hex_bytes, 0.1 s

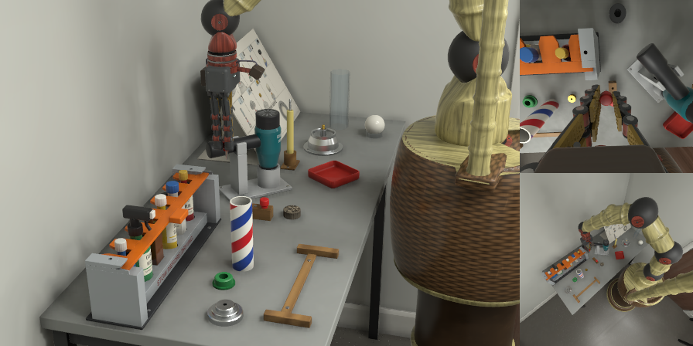R -89 673 1640, 1 100 0, 29 0 96, 20. Camera 874, -1 42 91, 100 2 0

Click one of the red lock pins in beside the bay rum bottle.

8E678C7D681E80B810FF5
